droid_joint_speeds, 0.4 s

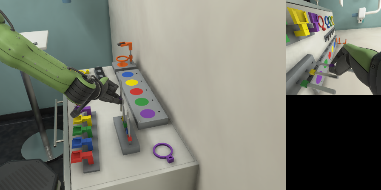R joints -37 68 57 48 -1, 327 -625 120, 66 -36 -66, 51 86 4, 3, tips 15 33 124, 16 58 126, 6 45 62, -10 43 55. Torso joints 900. Base. Camera -175 -1147 602, 65 53 -54, 63 -78 0

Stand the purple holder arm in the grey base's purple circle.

[0.00, 0.01, 0.01, -0.01, 0.00, 1.00, 0.000, 0.000, 0.000, 0.000, 0.000, 0.000, 0.000, 0.000, 0.000, 0.000, 0.000, 0.000, 0.000, 0.000, 0.000, 0.291]
